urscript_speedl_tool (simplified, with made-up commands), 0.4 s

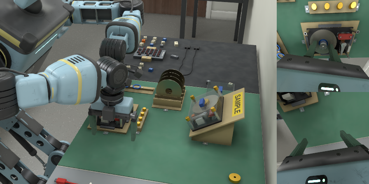R -75 683 909, 0 100 3, 97 1 -24, 110. L -82 722 1134, 0 100 0, -48 0 -88, 41. Base. Camera 765, 0 51 86, 100 0 0

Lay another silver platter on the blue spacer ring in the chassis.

right: speedl(in_tool([0.245, 0.138, -0.014, 0.01, 1.42, -0.01]), a=5)
right: rq_move(0)
left: speedl(in_tool([-0.012, -0.131, -0.097, 0.00, 0.00, 0.00]), a=5)
left: rq_move(160)
set_base([0.000, 0.000, 0.000])
